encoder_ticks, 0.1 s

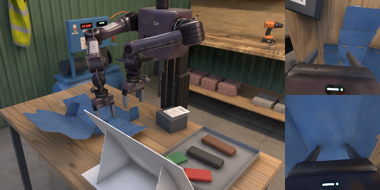R joints 78 8 -100 67 -64 -1 58, 511 37 16, 0 19 -98, -100 -1 0, 86. L joints 101 38 -113 115 -71 1 75, 408 138 108, 0 -1 -100, 100 0 0, 96. Torso joints 742. Base. Camera 1174 979 666, -64 -65 -41, -71 70 1
2932,2142,905,2815,1315,2039,2708,86,3196,2481,760,3353,1237,2062,2900,96,742,0,0,2048

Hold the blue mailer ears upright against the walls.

2920,2138,896,2801,1329,2037,2698,86,3186,2477,757,3343,1244,2056,2894,96,741,0,0,2048
